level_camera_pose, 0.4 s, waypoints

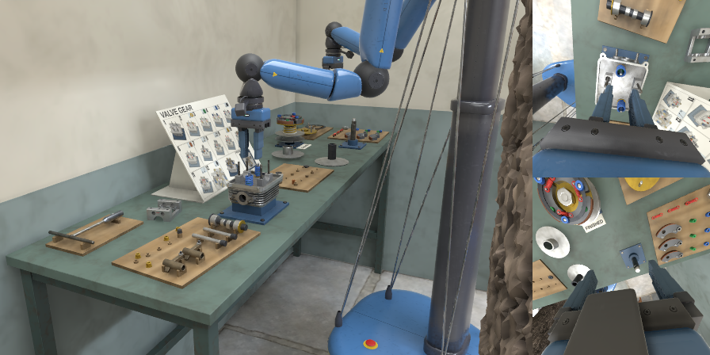R 283 219 2035, 0 100 0, 60 0 80, 94. L -42 311 1218, 0 100 0, -90 0 43, 31. Base. Camera 484, 0 30 95, 100 0 0
R571555759500600500560500580094 L490578554500600500410500543031 B500500500

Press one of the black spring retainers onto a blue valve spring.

L497580588500600500410500543031
